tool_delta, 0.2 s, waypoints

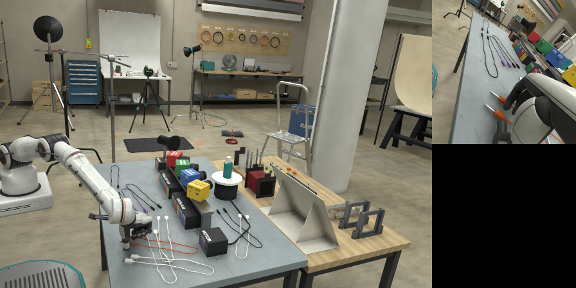R -283 828 1136, 1 100 9, 15 -9 98, 12, tips 25 43 155, 25 90 156, 9 62 106, -14 57 94, -31 55 84. Base. Camera 836, 2 31 95, 100 -8 0

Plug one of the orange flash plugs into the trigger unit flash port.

R500491504503500497501t500500500i500500500m500500500r500500500l501500500 B500500500
